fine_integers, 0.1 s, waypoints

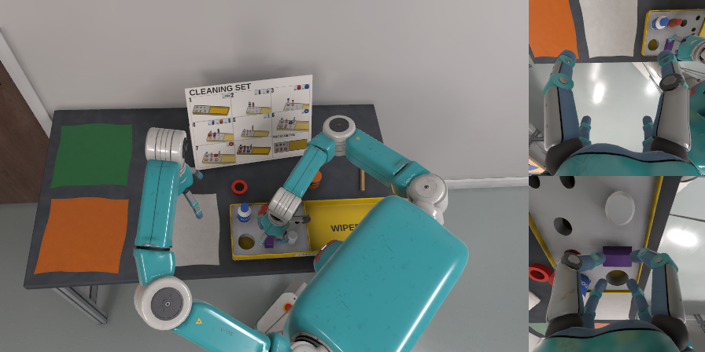R 331 -21 893, 7 7 -100, -3 100 7, 47, tips 0 -30 123, 32 0 123, 0 31 123, -31 0 123. L 491 174 1222, 0 0 -100, 0 -100 0, 126, tips 0 73 123, 73 0 123, 0 -73 123, -73 0 123. Base. Camera 87 436 2167, 27 -41 -87, -75 -66 8
33097,-2100,89293,-406,30724,1030,4699,0,-2979,12268,3221,0,12322,0,3061,12270,-3059,0,12287,49122,17438,122173,31414,3,-25,12610,0,7273,12312,7280,0,12308,0,-7278,12309,-7280,0,12308,0,0,0

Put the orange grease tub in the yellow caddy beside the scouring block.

33041,-2114,90553,-418,31097,498,4950,0,-3115,12297,3117,0,12330,0,3180,12266,-3178,0,12283,49118,17467,122248,31412,3,-10,12610,0,7273,12311,7281,0,12308,0,-7278,12309,-7280,0,12308,-14,1,-7
